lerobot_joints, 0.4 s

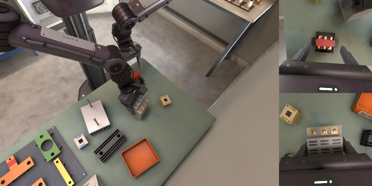R joints 93 11 -124 85 -42 -13 -41, 554 3 934, 36 16 -92, 43 -90 1, 80. L joints 75 32 -99 122 -82 -43 1, 390 87 966, 38 1 -93, 3 -100 0, 86. Torso joints 849. Base. Camera 782 -180 1568, -38 32 -87, 58 81 4
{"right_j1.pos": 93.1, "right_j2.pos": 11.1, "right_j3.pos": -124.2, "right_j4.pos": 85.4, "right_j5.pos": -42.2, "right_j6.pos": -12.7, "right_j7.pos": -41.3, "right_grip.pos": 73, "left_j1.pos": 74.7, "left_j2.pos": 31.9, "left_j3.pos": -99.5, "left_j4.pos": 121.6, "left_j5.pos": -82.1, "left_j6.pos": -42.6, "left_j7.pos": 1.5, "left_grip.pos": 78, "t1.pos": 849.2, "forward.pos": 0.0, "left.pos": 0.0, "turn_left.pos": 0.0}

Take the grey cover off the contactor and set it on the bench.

{"right_j1.pos": 90.1, "right_j2.pos": 10.0, "right_j3.pos": -125.7, "right_j4.pos": 82.7, "right_j5.pos": -39.7, "right_j6.pos": -13.7, "right_j7.pos": -42.6, "right_grip.pos": 64, "left_j1.pos": 77.4, "left_j2.pos": 31.6, "left_j3.pos": -107.4, "left_j4.pos": 117.3, "left_j5.pos": -71.0, "left_j6.pos": -42.8, "left_j7.pos": -4.9, "left_grip.pos": 78, "t1.pos": 849.2, "forward.pos": 0.0, "left.pos": -0.1, "turn_left.pos": 0.0}
